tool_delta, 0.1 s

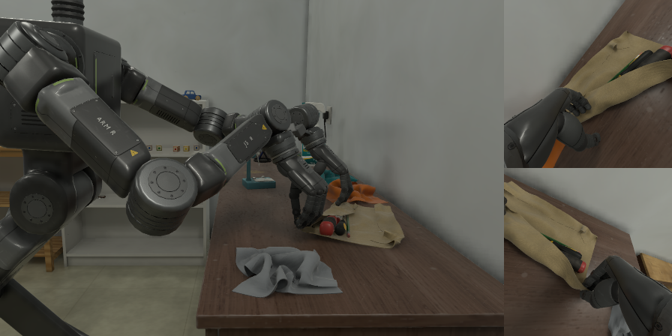R 113 265 828, -12 99 8, 91 14 -39, 0, tips 15 36 125, 20 51 126, 4 49 126, -13 47 122, -27 49 109. L 201 272 1042, -14 99 2, -93 -14 34, 50, tips 15 -15 125, 21 -79 125, 4 -80 125, -12 -80 121, -28 -82 109. Base. Camera 1108, 0 18 98, 100 -1 0

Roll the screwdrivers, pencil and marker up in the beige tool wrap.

R499494505500500500501t502524490i499486494m501493496r500501500l499500500 L500507506500500500499t500500500r500500500l500501500 B500500500
